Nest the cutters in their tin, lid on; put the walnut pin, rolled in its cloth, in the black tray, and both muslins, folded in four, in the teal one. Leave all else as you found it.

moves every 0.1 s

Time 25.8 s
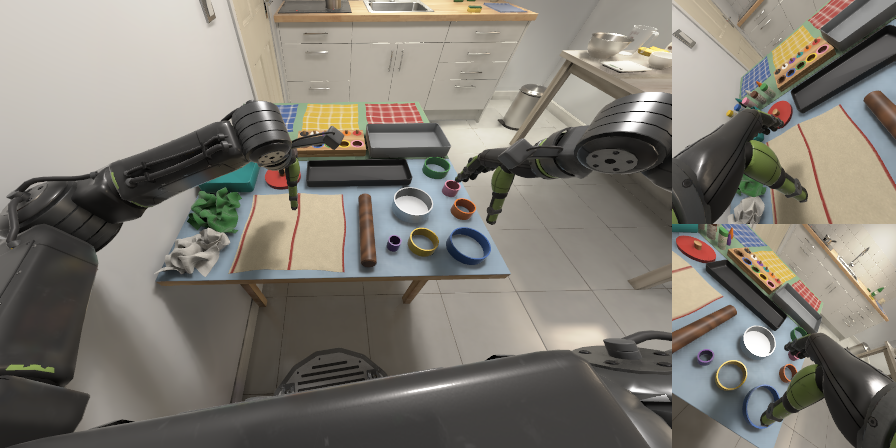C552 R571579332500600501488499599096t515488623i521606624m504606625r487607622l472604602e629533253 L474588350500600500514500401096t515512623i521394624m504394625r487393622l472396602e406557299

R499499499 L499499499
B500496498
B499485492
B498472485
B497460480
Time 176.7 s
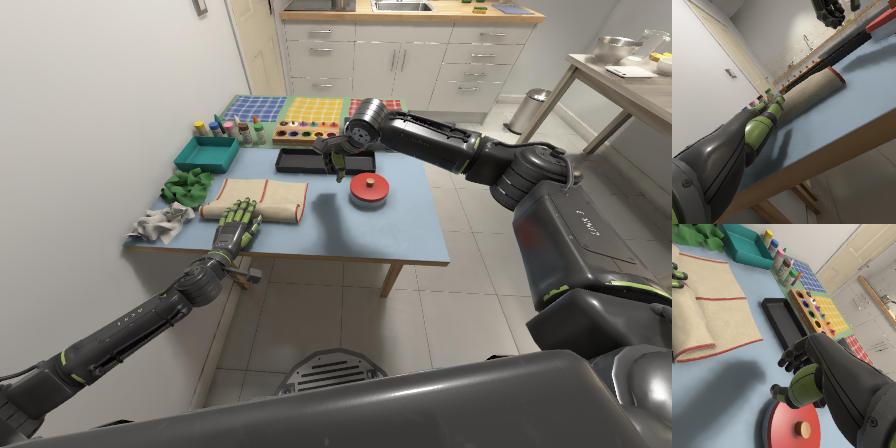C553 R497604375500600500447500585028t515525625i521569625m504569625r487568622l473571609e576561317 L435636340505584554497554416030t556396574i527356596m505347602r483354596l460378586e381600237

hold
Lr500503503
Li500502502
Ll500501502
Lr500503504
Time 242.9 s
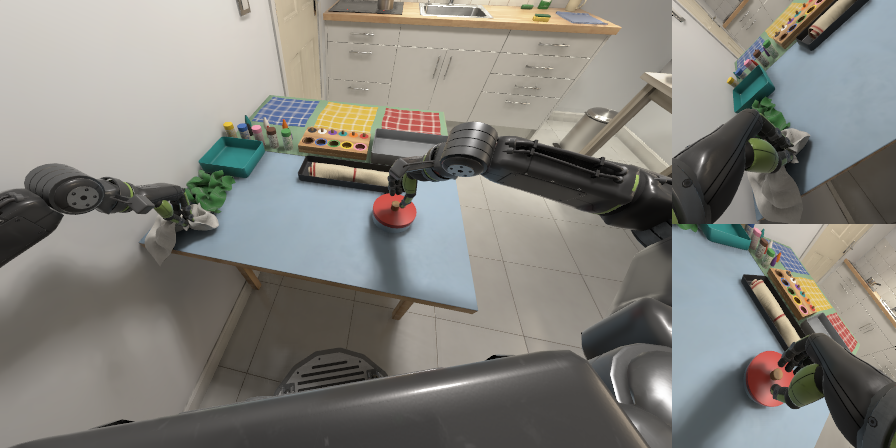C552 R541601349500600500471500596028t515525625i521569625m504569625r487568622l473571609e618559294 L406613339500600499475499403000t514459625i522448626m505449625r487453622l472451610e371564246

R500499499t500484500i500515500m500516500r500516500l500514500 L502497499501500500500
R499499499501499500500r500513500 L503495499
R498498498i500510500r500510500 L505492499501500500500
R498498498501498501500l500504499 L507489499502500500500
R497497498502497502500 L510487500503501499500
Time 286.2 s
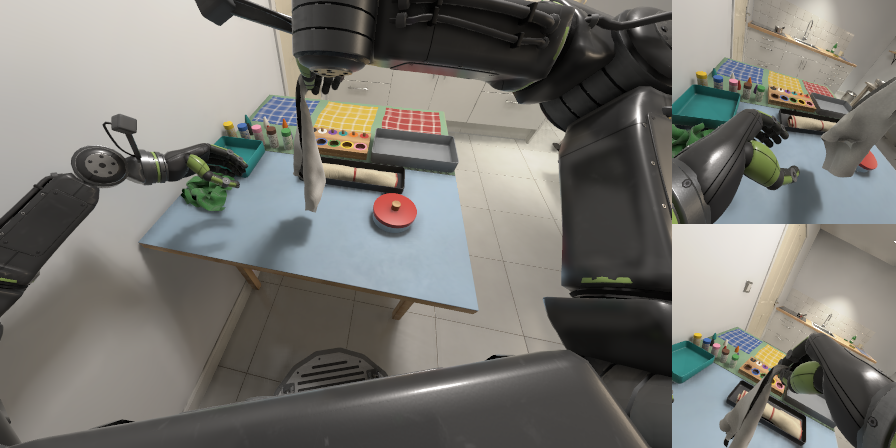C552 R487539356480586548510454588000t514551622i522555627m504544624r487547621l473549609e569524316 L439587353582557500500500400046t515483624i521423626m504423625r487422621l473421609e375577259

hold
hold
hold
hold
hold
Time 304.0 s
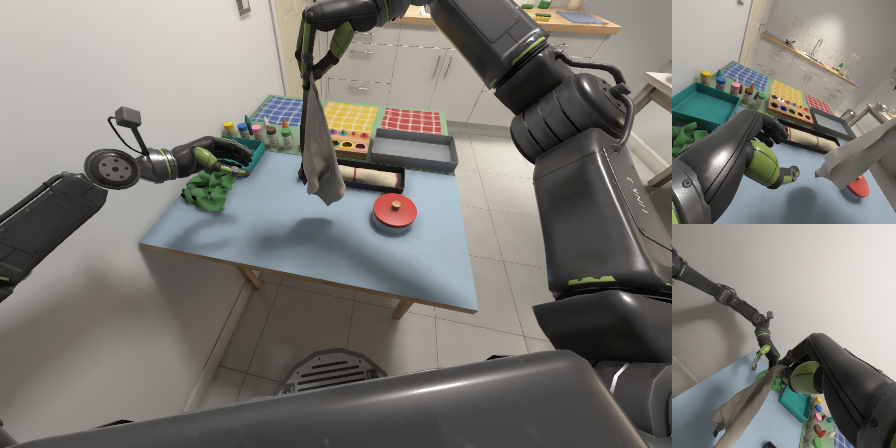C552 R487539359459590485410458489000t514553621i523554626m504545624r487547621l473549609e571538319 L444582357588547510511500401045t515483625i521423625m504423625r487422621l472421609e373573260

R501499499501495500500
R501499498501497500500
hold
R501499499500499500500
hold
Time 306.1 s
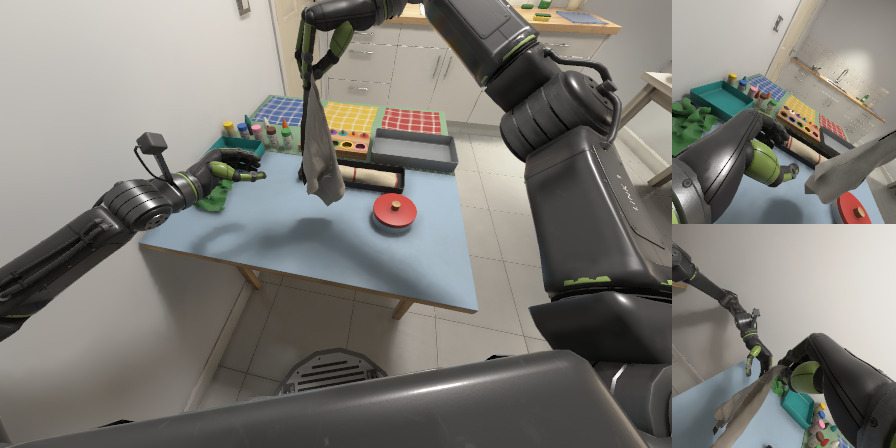C552 R487539359460590484411458484000t514553621i523554626m504545624r487547621l473549609e568538320 L453581352584538539541502409038t515480625i521426626m504427626r487426621l472424609e374580255

L510498493501491498500
L510498493501490498500
L510499494502490497500
L510499494502491497500
L510499493501492498500
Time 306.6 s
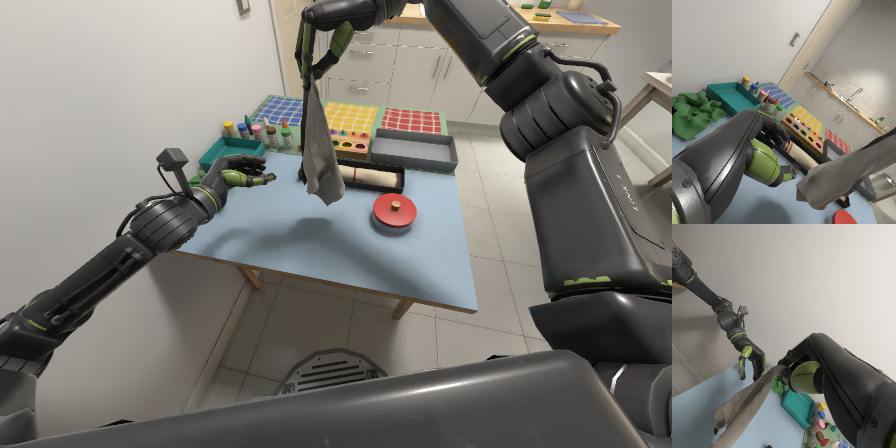C552 R492541359460590484411458483000t514553621i523554626m504545624r487547621l473549609e572539321 L462583350577532555557502418038t515480625i521426626m504427626r487426621l472424609e386594256

L510499493501491498500
L510499494501491498500
L511499495501491497500e519516509
L514500498501493498500
L516501501501494498500
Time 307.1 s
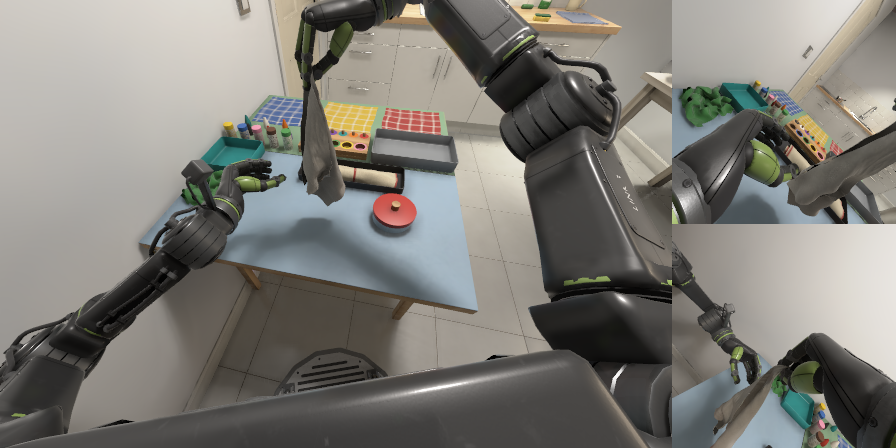C552 R492541359460590484411458483000t514553621i523554626m504545624r487547621l473549609e572540321 L467582348569528566569500428038t515480625i521426626m504427626r487426621l472424609e396604261

L518502504501495499500
L519503505501496499500
L518504506501497499500
L514504505500498499500
L510503505500499500500
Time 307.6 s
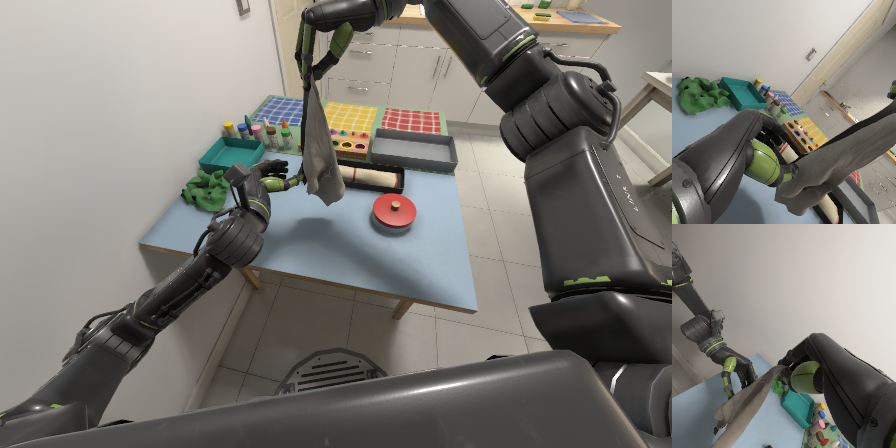C552 R492541359460590484411458483000t514553621i523554626m504545624r487547621l473549609e572540321 L477585351564526572575500433038t515480625i521426626m504427626r487426621l472424609e408611267

L508503504
L506502503e504500504
L503501501e501498503
L501500500
hold
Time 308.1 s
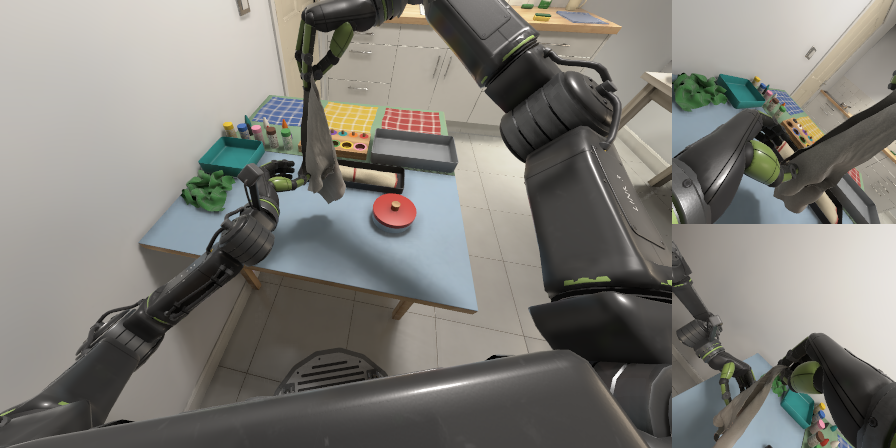C552 R492541359460590484411458483000t514553621i523554626m504545624r487547621l473549609e572540321 L479586353564526572575500434038t515480625i521426626m504427626r487426621l472424609e410611268

hold
hold
hold
hold
L499498499
hold
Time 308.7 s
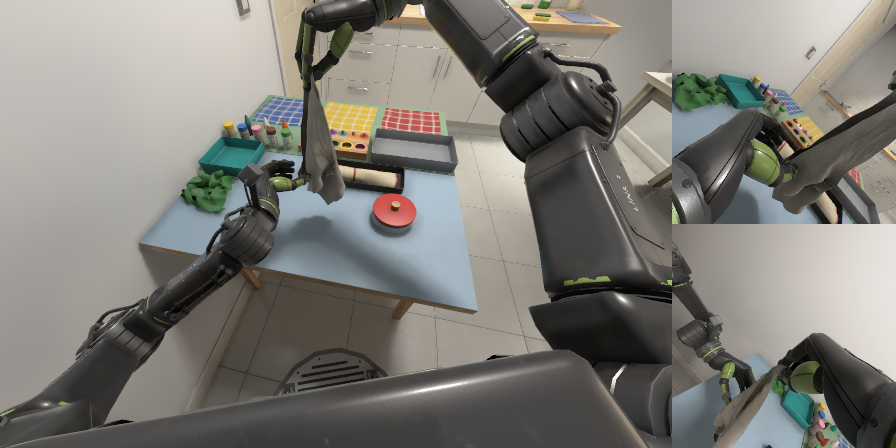C552 R492541359460590484411458483000t514553621i523554626m504545624r487547621l473549609e572540321 L479586353564526572575500434038t515480625i521426626m504427626r487426621l472424609e410611268

hold
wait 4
L500500500
hold
L500501501
L501502502
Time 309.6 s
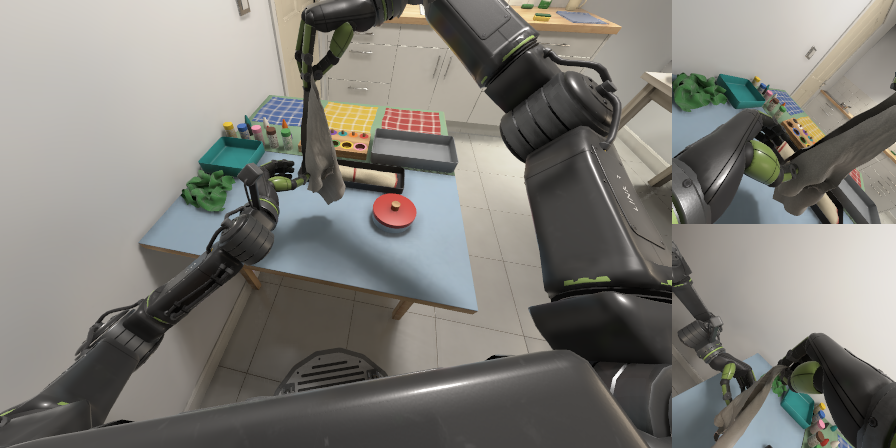C552 R492541359460590484411458483000t514553621i523554626m504545624r487547621l473549609e572540321 L479587354564526572575500434038t515480625i521426626m504427626r487426621l472424609e410611268

L501503502
L501504503
L500505504
L500505505
L501505505
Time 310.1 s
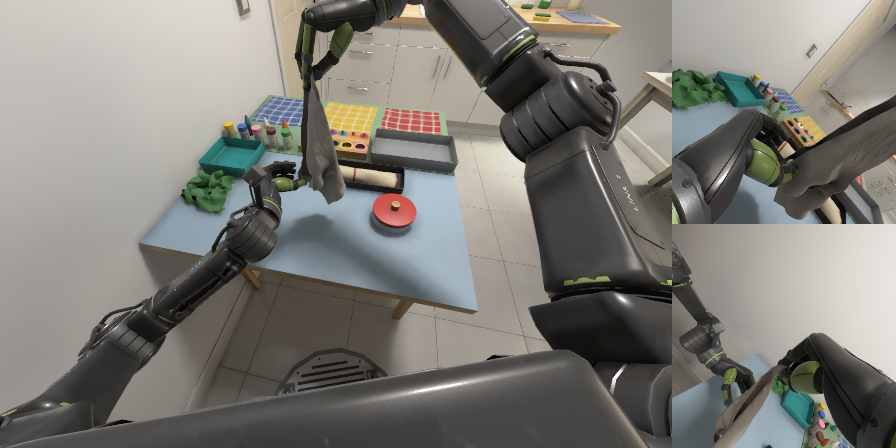C552 R492541359460590484411458483000t514553621i523554626m504545624r487547621l473549609e572540321 L479589356564526572575500433038t515480625i521426626m504427626r487426621l472424609e411612268

L501505505
L501505504
L500504504
L500503503
L500501502
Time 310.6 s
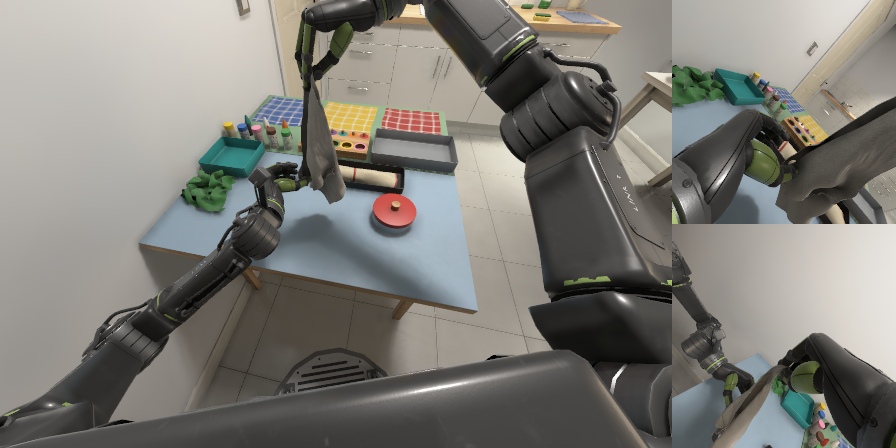C552 R492541359460590484411458483000t514553621i523554626m504545624r487547621l473549609e572540321 L480592359564526572575500433038t515480625i521426626m504427626r487426621l472424609e412612268

L500501501
hold
L500500500
hold
L500499499
hold
Lt500493500i500506500m500506500r500505500l500504500
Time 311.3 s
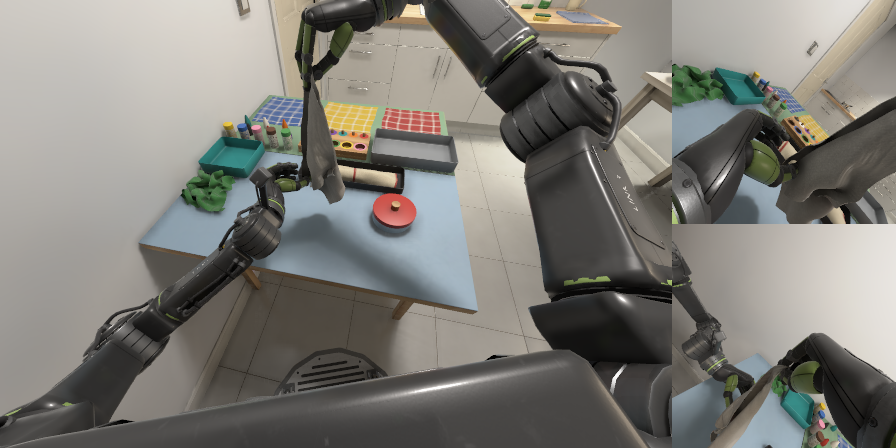C552 R492541359460590484411458483000t514553621i523554626m504545624r487547621l473549609e572540321 L480593360564526572575500433038t515480625i521426626m504427626r487426621l472424609e412613268

L501498498
L502497497t500493500i500506500m500506500r500505500l500504500
Lt500494500i500506500m500506500r500505500l500505500
Lt500495500i500506500m500506500r500505500l500505500
Lt500495500i500506500m500506500r500505500l500505500
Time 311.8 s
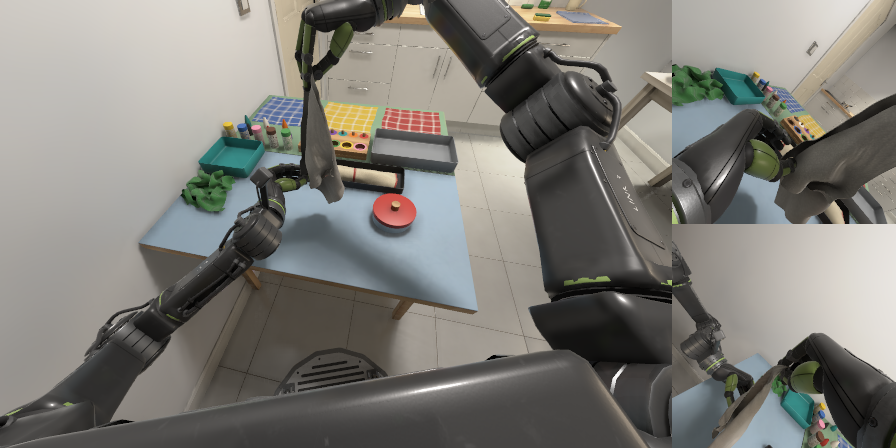C552 R492541359460590484411458483000t514553621i523554626m504545624r487547621l473549609e572540321 L480593359564526572575500433021t516471625i521435626m504435626r487433621l472431610e413613268

Lt499494500i500506500m500506500r500505500l500506500
Lt499494500i500506500m500506500r500505500l500506500
Lt500494499i500507499m500506499r500505500l500506500
Lt500494499i500507499m500506499r500505500l500506500
Lt500495500i500506500m500506500r500505500l500506500
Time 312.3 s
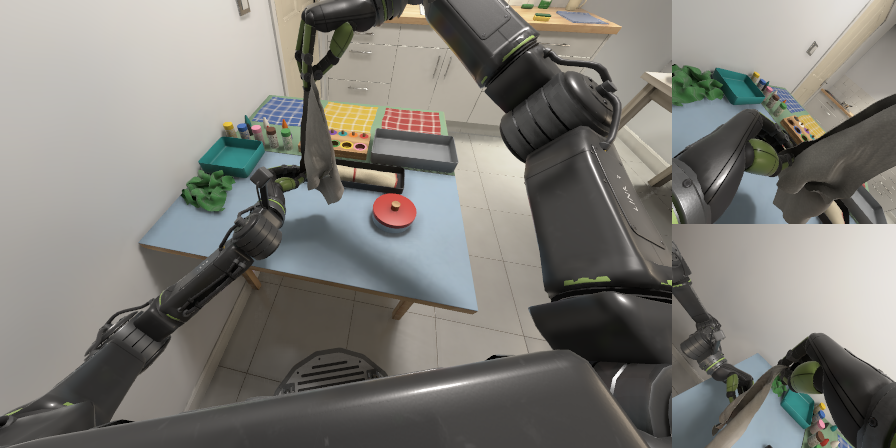C552 R492541359460590484411458483000t514553621i523554626m504545624r487547621l473549609e572540321 L480593359564526572575500433003t515462624i521445625m504445625r487441621l472440610e413613268

Li500504500m500505500r500505500l501506500
Lt500495500i500506499m500505500r500505500l501506500
Lt500493499i500506498m500505499r500505500l500506500
Lt500492499r500505500l500505499
Lt501488496i499507497r500505500
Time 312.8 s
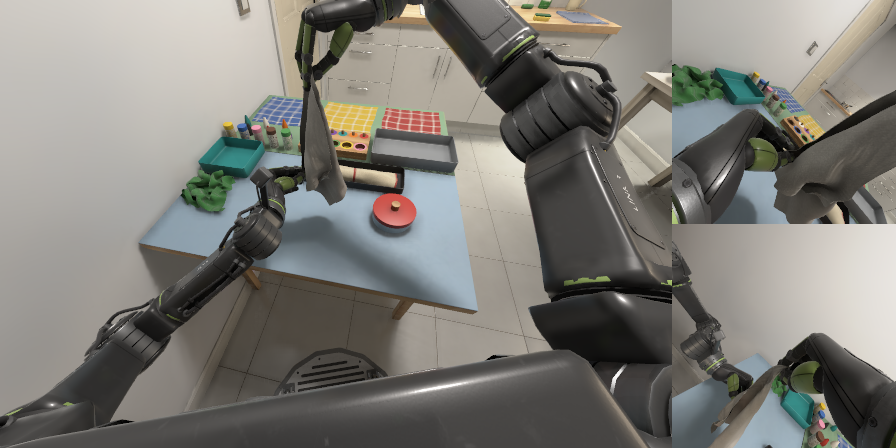C552 R492541359460590484411458483000t514553621i523554626m504545624r487547621l473549609e572540321 L480593359564526572575500433000t514461626i522448626m503451626r487450622l472450610e413613268

Lt504473488i498515494m501507496
Lt506461479i497522490m502511494
Lt506459476i496524488m502512493
Lt506460477
hold
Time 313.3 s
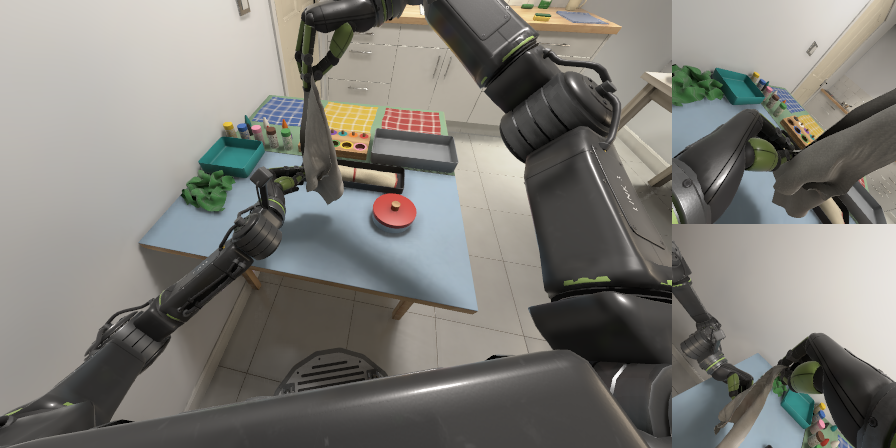C552 R492541359460590484411458483000t514553621i523554626m504545624r487547621l473549609e572540321 L480592359564526572575500433000t514457624i522448626m505452626r487453622l472451609e413613268

hold
hold
hold
hold
hold
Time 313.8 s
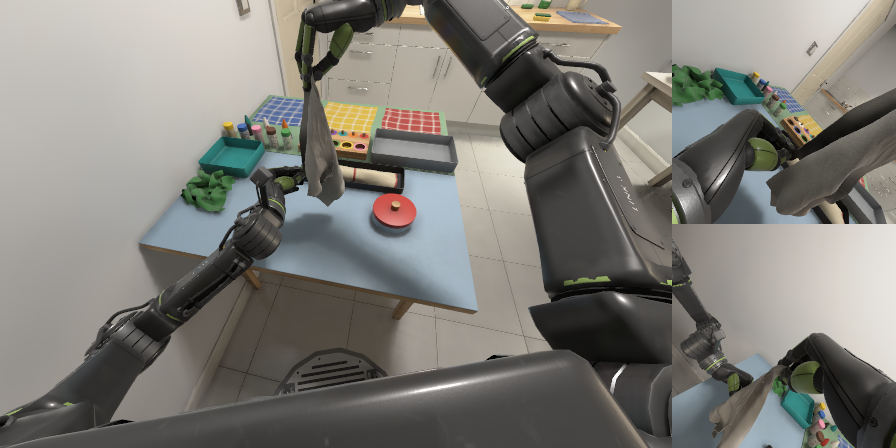C552 R492541359460590484411458483000t514553621i523554626m504545624r487547621l473549609e572540321 L480592359564526572575500433000t513456624i522449626m503452625r487453622l472451609e413613268

hold
hold
hold
Lt507463478
hold
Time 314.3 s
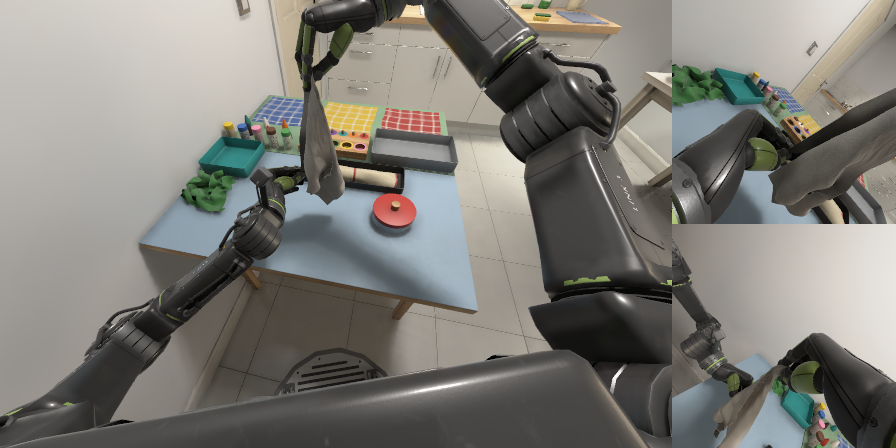C552 R492541359460590484411458483000t514553621i523554626m504545624r487547621l473549609e572540321 L480592359564526572575500433000t513455624i522449626m503452625r487453622l472451609e413613268

hold
hold
hold
hold
hold
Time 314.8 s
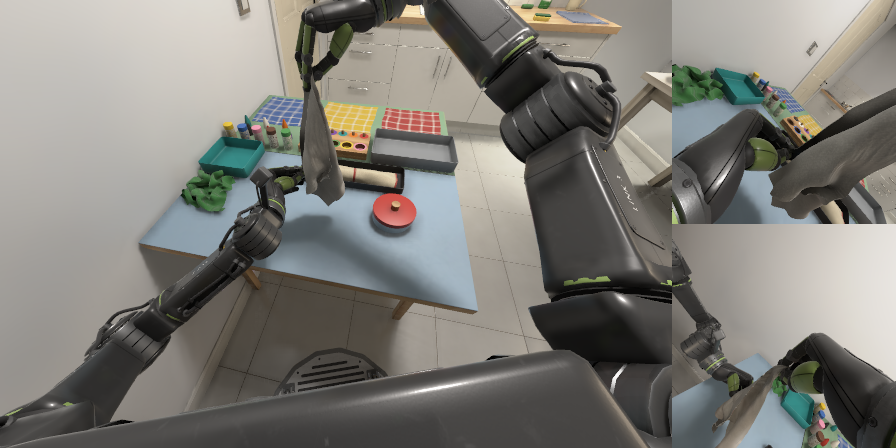C552 R492541359460590484411458483000t514553621i523554626m504545624r487547621l473549609e572540321 L480592359564526572575500433000t513455624i522449626m503452625r487453622l472451609e413613268

hold
hold
hold
hold
hold
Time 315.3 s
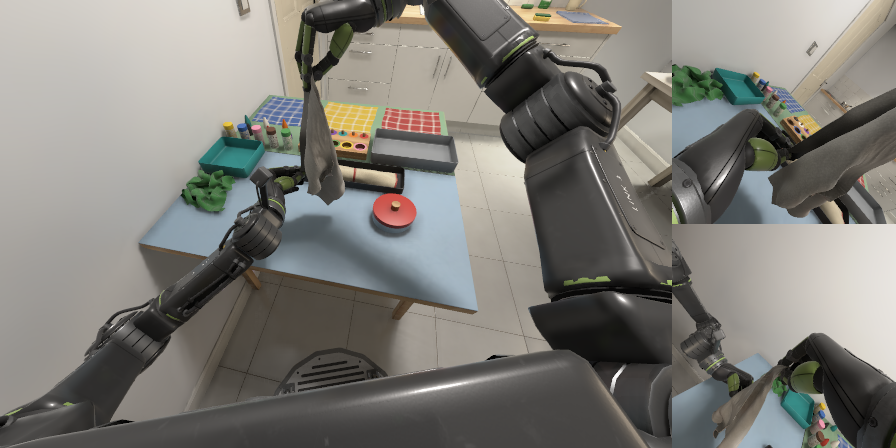C552 R492541359460590484411458483000t514553621i523554626m504545624r487547621l473549609e572540321 L480592359564526572575500433000t513455624i522448626m503452625r487453622l472451609e413613268

hold
hold
hold
hold
hold
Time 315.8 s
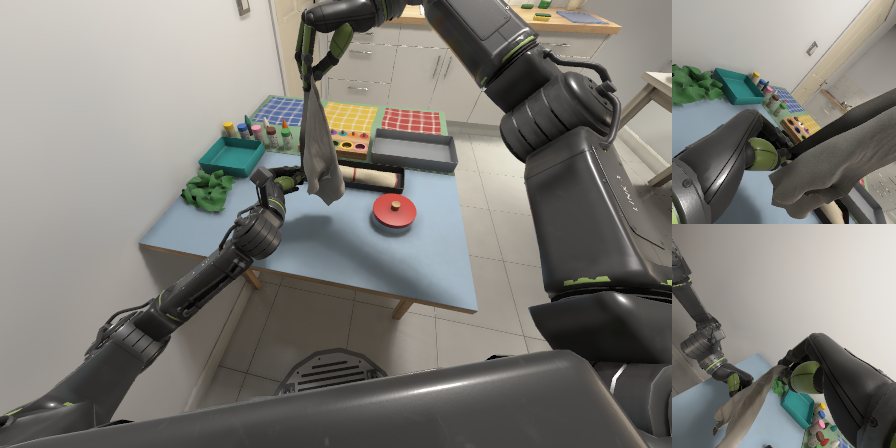C552 R492541359460590484411458483000t514553621i523554626m504545624r487547621l473549609e572540321 L480592359564526572575500433000t513455624i522448626m503452625r487453622l472451609e413613268

hold
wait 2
L499499499
R501499498 L498498499500501501500e494495503
R502499497501499500500 L496496500500502503500
R503500497502499500500 L495495500499503504500
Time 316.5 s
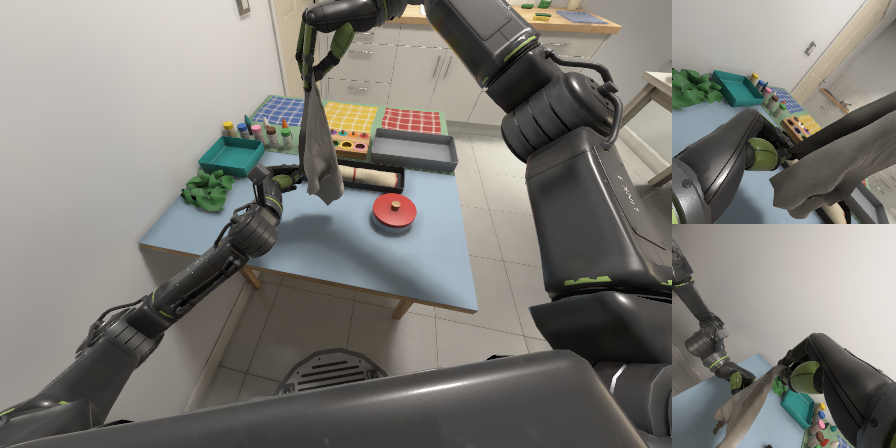C552 R492541359460590484411458482000t514553621i523554626m504545624r487547621l473549609e573540321 L479591359565528571573502432000t513455624i522448626m503452625r487453622l472451609e410611269

R503500496503499500500 L493494499499503504500
R503500495503498500500 L492493499500504505500
R504501494503498499500 L490491499500505506500
R504501494504498499500e508498497 L488490498499506507500
R504501493504497500500 L488491498499506508500
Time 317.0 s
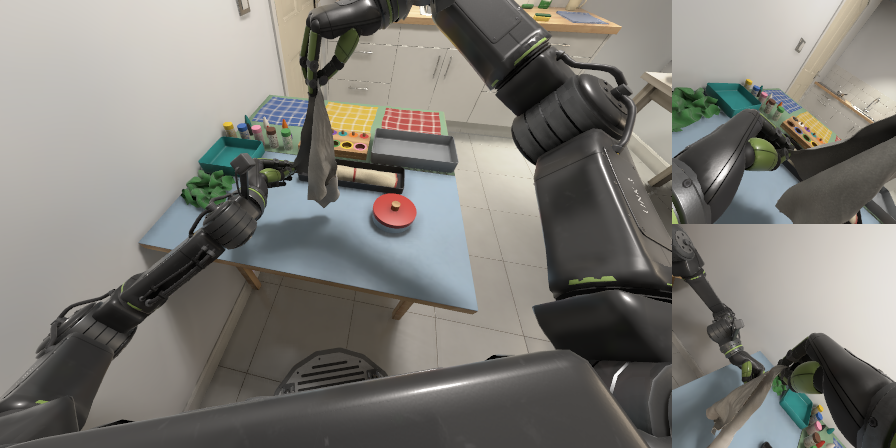C552 R494542357461592489411460477000t514553621i523554626m504545624r487547621l473549609e576540320 L474588359567537564566508426000t513454623i522449626m503451626r487453622l472451609e402604269

R505501492504497500500 L488491498499506508500
R504503492504498500500 L489490497499506507500
R504502492504498500500 L489490496499506507500
R504502491504497500500 L489490496499506508500
R503502490504497500500 L488490496500506508500
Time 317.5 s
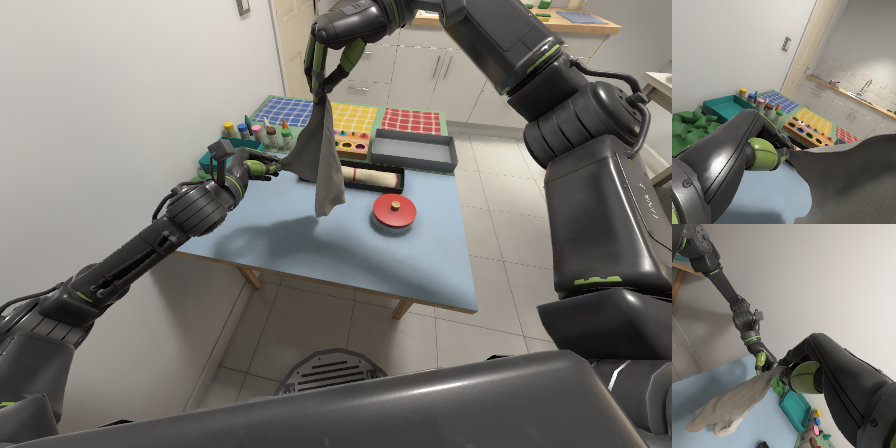C552 R496544353462592494413462470000t514553621i523554626m504545624r487547621l473549609e581542319 L467584357568548556556516419000t512453623i522449626m503451626r487453622l472451609e392594268

R503503491504498500500 L489491495500506508500
R503504490503498500500 L489491495499506508500
R503504490503497499500 L489490495499506507500t508466480
R502504490504497499500 L490491494499506507500
R502504489504498500500 L490491494499506508500e487478496
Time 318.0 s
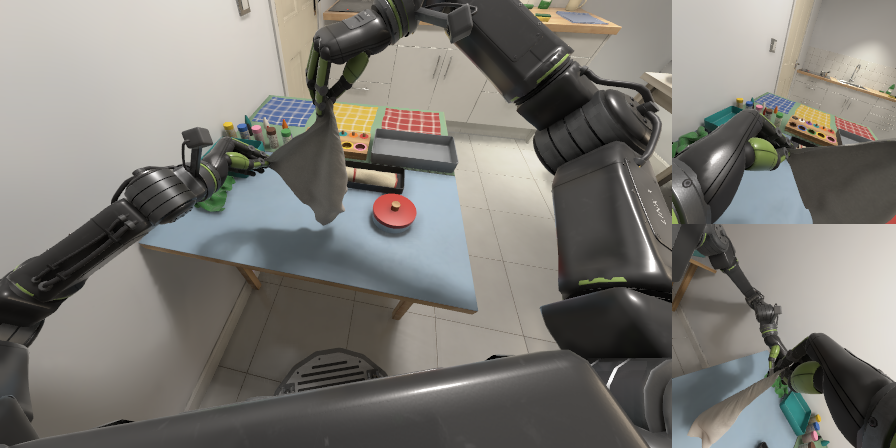C552 R497547348463593499414465463000t514554621i523554626m504545624r487547621l473549609e585543318 L461580355566558547544521413000t512453623i522449626m502451626r487453622l472451609e384583265

R502505489504498500500t507528481 L490491494499506508500
R502506490504498500500 L491490493499506508500
R501506489504497500500e507501497 L491490493499506508500
R501506489504497500500 L491491493499506508500
R501507489504498500500 L491491493499506507500
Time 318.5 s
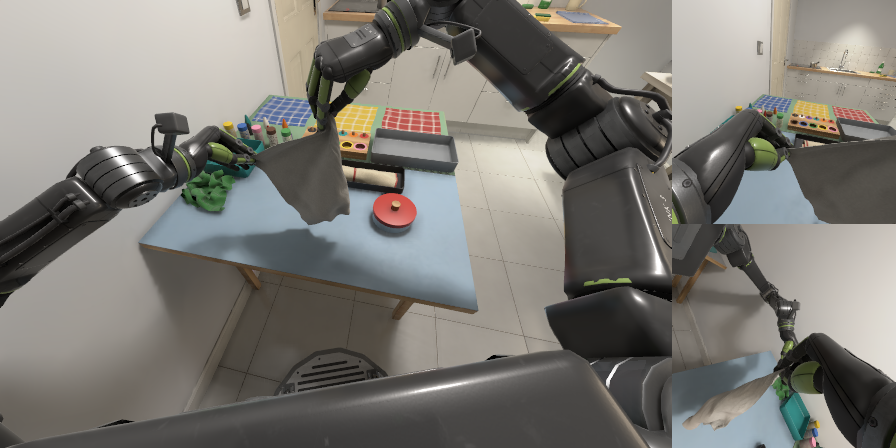C552 R498551343463593505416468457000t514554621i523554627m504545624r487547621l473549609e589545316 L456575351562568539530525408000t512452623i522449626m502450626r487453622l472451609e378573262

R501508489504498500500 L491491492499506507500
R501508488504497500500 L491491492499506508500
R500508488504497500500 L492491492499506508500
R499508488504498500500 L492491491499506508500
R499509488504498500500 L493492491499505508500
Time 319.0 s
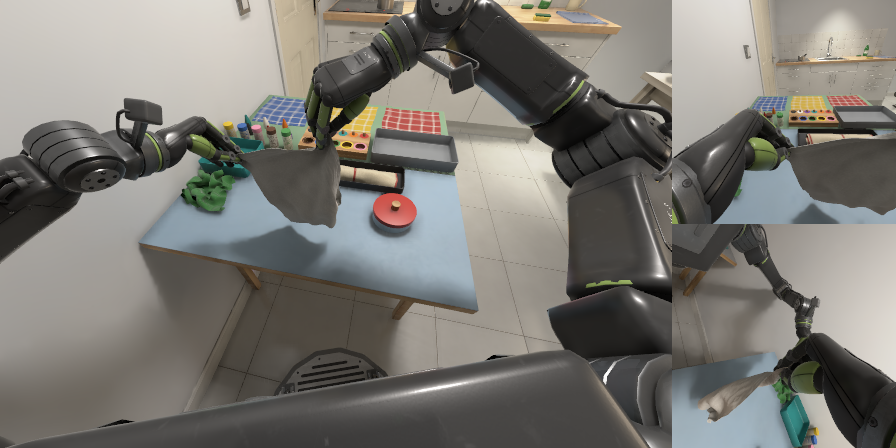C552 R497556338462592510417471452000t514554620i523554627m504545624r487547621l473549609e593547314 L451571347555577531516527405000t512452623i522449626m502450626r487453622l472451609e375566258

R499509488504498500500 L493491491499505508500
R499510488504497499500 L493491491499506508500
R499510488504497499500 L493491490499506508500
R498510487504498500500 L493492490499506508500
R498511487503498500500e505500497 L493491490499506507500t508467480
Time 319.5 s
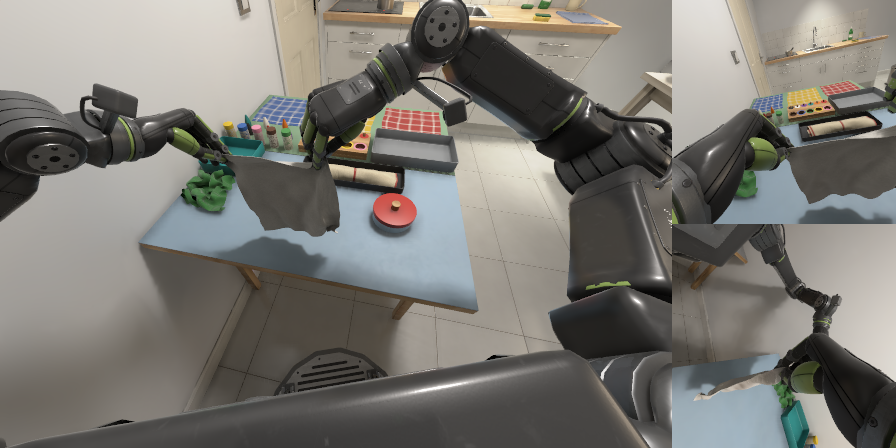C552 R496561332462591515419475447000t513554620i523554627m504545625r487547621l473549609e596550313 L447568342547585525503526404000t512452623i522449626m502450627r487453622l472451609e374561256

R498511487503497500500e503500498 L494491490499506507500
R498509487504497500500e504503498 L494492490499506508500
R498507487504498499500 L493496489499505508500
R497504487504498499500 L493499489499505508500
R497503488503498499500 L495501490499505507500
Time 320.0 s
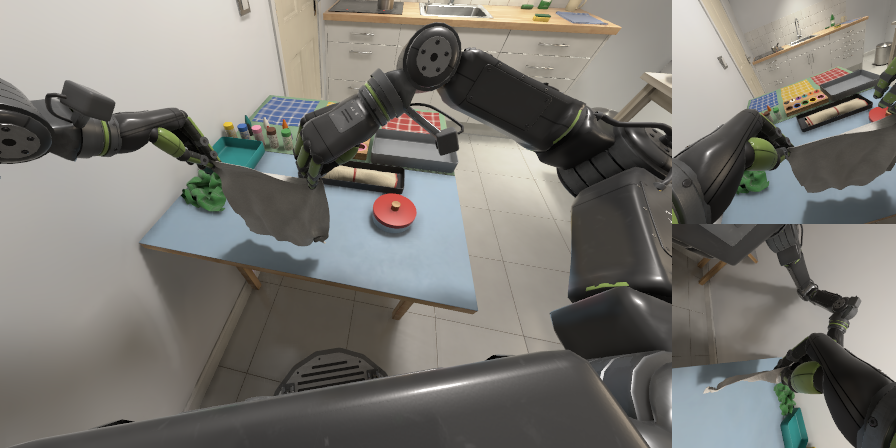C552 R493566326462590520422480441000t513555620i523554627m504545625r487547621l473549609e597551313 L444566336537591518489524403000t512452623i522449626m502450626r487453622l472451609e373558254

R498501490503498500500 L495500492499504506500
R500501492503499500500 L495500493500503505500
R500501493502499499500 L496500494500503504500
R501500494501499499500 L497499496500502503500
R501499496 L498499498500501502500
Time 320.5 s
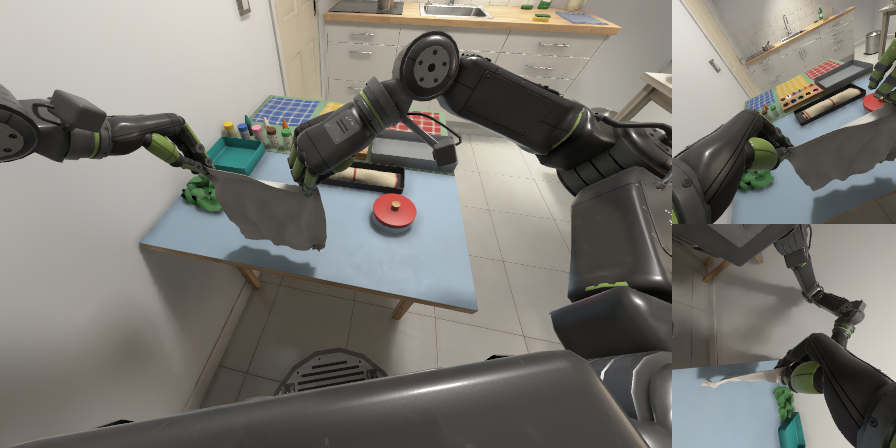C552 R492567322461589523423482439000t513555620i523555627m504545625r487547621l473549609e596550313 L442567332530594515480521404000t512452623i522449626m502450626r487453622l472451609e372557253

hold
L499498500500500501500
L499498500
hold
hold
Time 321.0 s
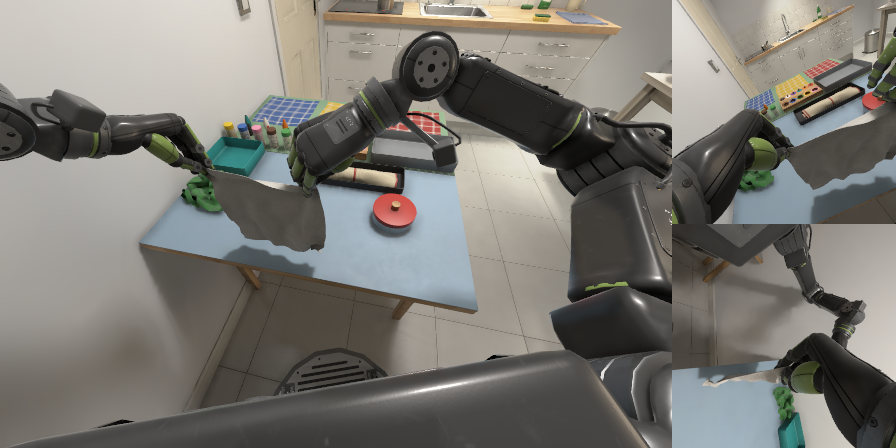C552 R492567322461589523423482439000t513555620i523555627m504545625r487547621l473549609e596550313 L442567332530594514480521404000t512452623i522449626m502450626r487453622l472451609e372557253

hold
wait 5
R502501499 L499500500
R501503500 L500501501500500500500
R502505501 L501504502
R502507501 L501506503
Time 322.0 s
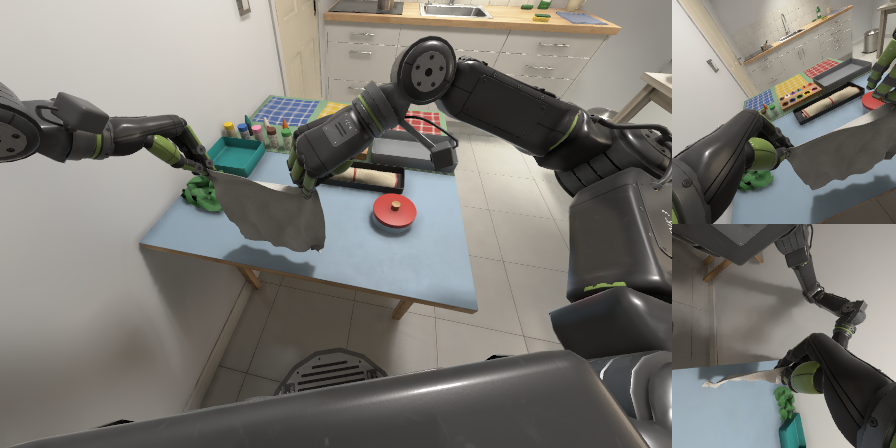C552 R491568322461589523423482439000t513555620i523554627m504545625r487547621l473549609e596551313 L442568332530594514479521404000t512452623i522449626m502450626r487453622l472451609e372557253

R502510502500499499500 L502508504499500501500
R502512503 L502511505
R502513505 L502513506
R502514506500500499500 L503513508499499501500
R503515506 L503513510
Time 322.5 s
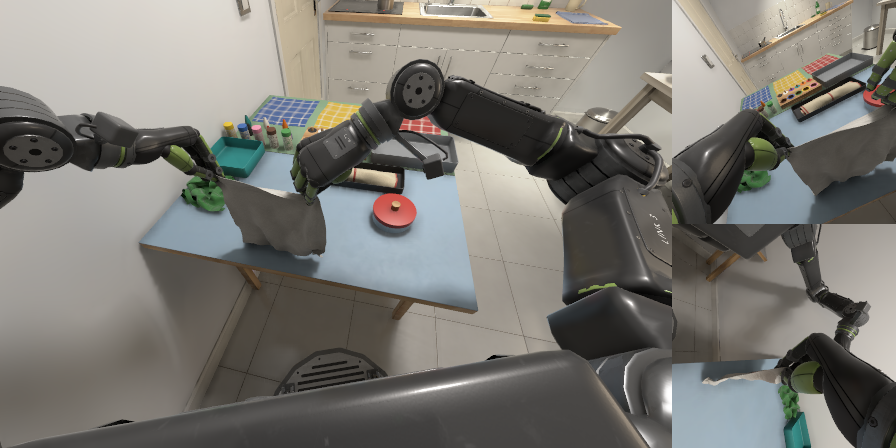C552 R492576325462590523423483438000t513555620i523554627m504545625r487547621l473549609e596555313 L443575336529595512479519404000t512452623i522449626m502450626r487453622l472451609e373560256

R503514507500499499500 L503512511499499501500
R504513510500499499500 L503511512
R504512512e500502500 L503511513499500500500
R504512513500499499500e499502500 L503511514499500500500e505503511
R504511514e498504501 L504510515499499501500
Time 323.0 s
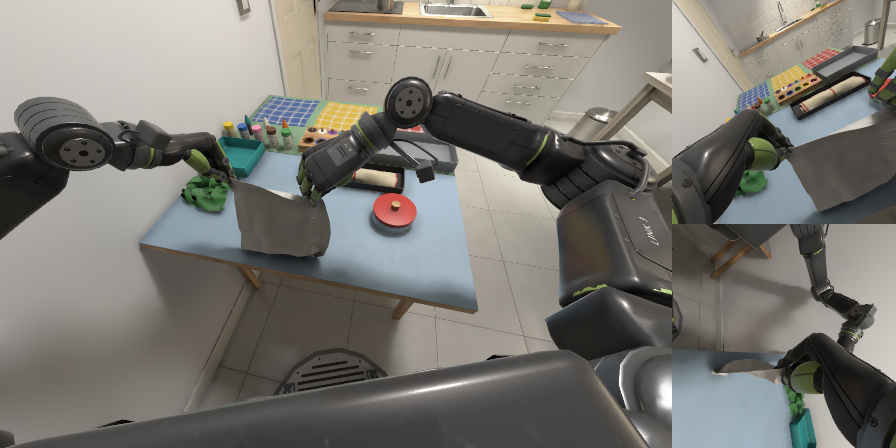C552 R493583331463590522424484437000t513555620i523554627m504545625r487547621l473549609e596558313 L445581342528595510479516404000t512452623i522449626m502450627r487453622l472451609e376562261

R504510514501500499500e497507501 L504509515499499501500
R505510514501500499500e497507501 L504509515499500501500
R504510514500499499500e496504502 L503509515499500501500
R504511514e494504503 L503510514
R504509514500499499500 L503509514499499501500
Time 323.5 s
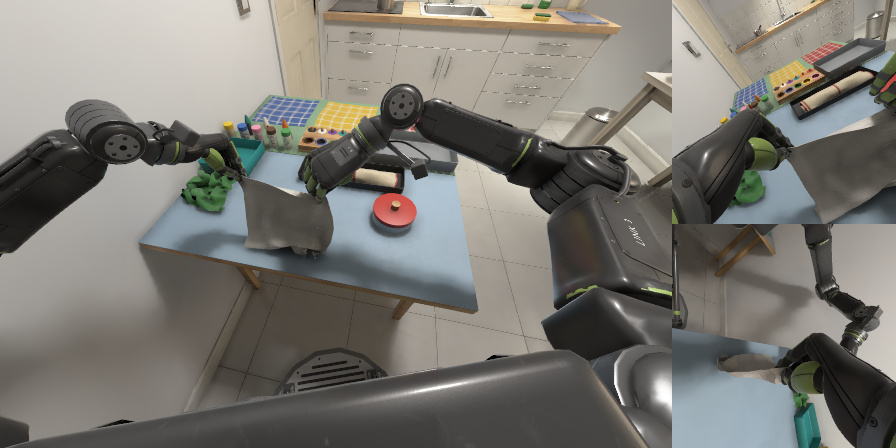C552 R494589338463590522425485436000t513555620i523554627m504545625r487547621l473549609e594561314 L446587351527596508479514403000t512452623i522449626m502450627r487453622l472451609e380564268

R505509514 L503508514
R505509514501500499500 L503508514499500501500
R504509514 L504508514499500501500
R504509515500499499500 L503508514499500500500
R505509515500499498500 L503509514499500500500
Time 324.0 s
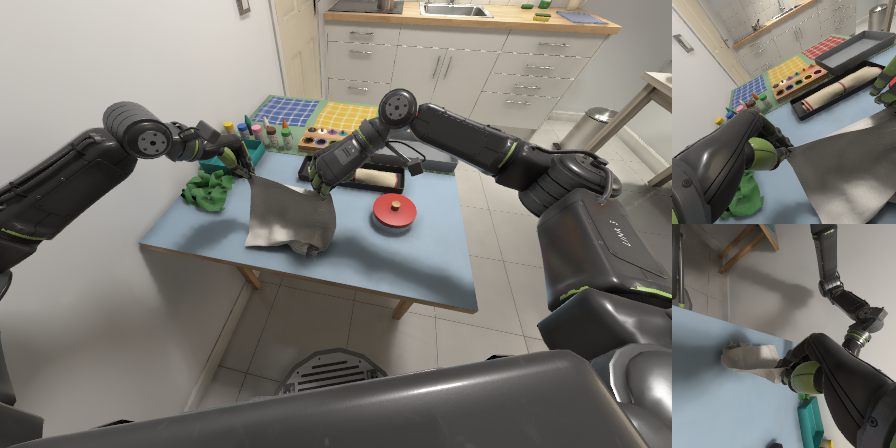C552 R496594347464591522425486435000t513555620i523554627m504545625r487547621l473549609e591564315 L448593359526597505479511403000t512452623i522449626m502450627r487453622l472451609e384567274

R504508514 L503509514499500501500
R504508514 L503508514499499501500
R504509514500499499500 L503508514499499501500
R504509514 L504509514499500501500
R504509514 L503509514499500501500
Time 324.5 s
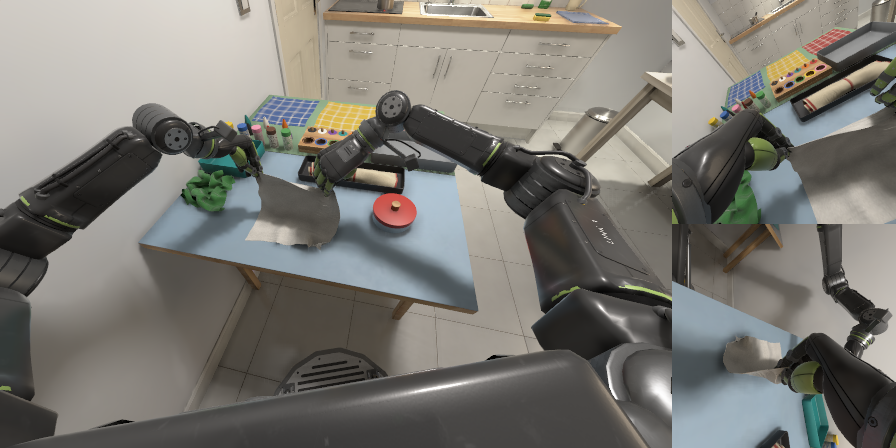C552 R497599354465591521426487434000t513555620i523554627m504545625r487547621l473549609e587566316 L449598366524597503480508402000t512452623i522449626m502450627r487453622l472451609e390568280

R505509514501500499500 L503509513499500501500
R504510513501499499500 L504509513
R504510514 L503510513499500501500
R504510514500499499500e489499504 L503510513
R504510513 L503509513499500500500
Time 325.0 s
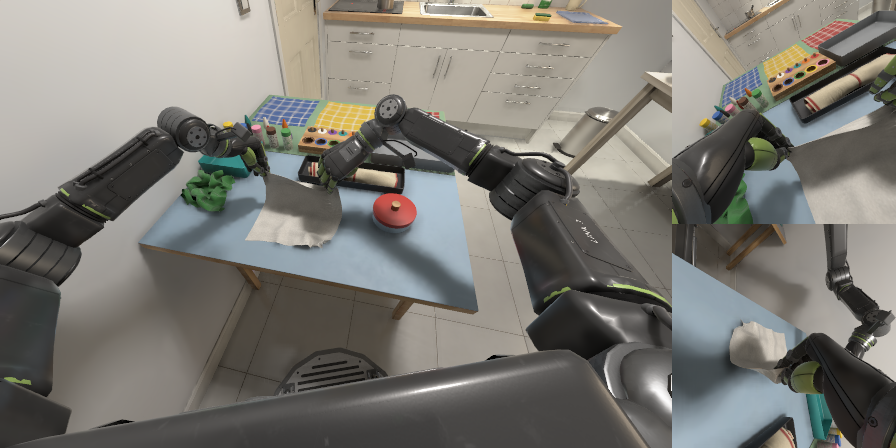C552 R499605363466592521427488433000t513555620i523554627m504545625r487547621l473549609e582567318 L451604374523597501479505402000t512452623i522449626m502450627r487453622l472451609e396570286

R504510513501500499500 L503510512
R504511512501500498500 L503511512499499501500
R504510512 L503511512
R503510512500499499500 L502510511499500501500
R503511511 L502512510
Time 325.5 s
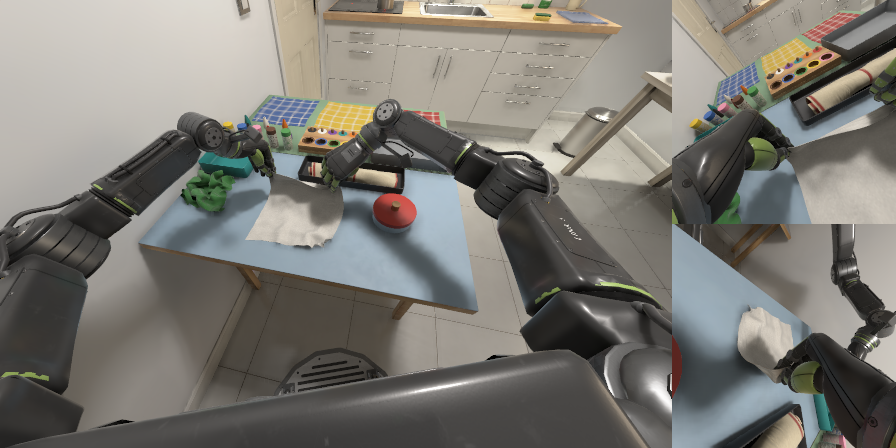C552 R501611369467592522427490432000t513555620i523554627m504545625r487547621l473549609e576569319 L453610381522598499480503402000t512452623i522449626m502450627r487453622l472451609e403572291

R503512510 L502512509499500501500
R503511509501499499500 L502512508499500501500
R502509507 L502510507e510499507
R502507505 L501508505499500501500e509499505
R502506504 L500505503e508501504
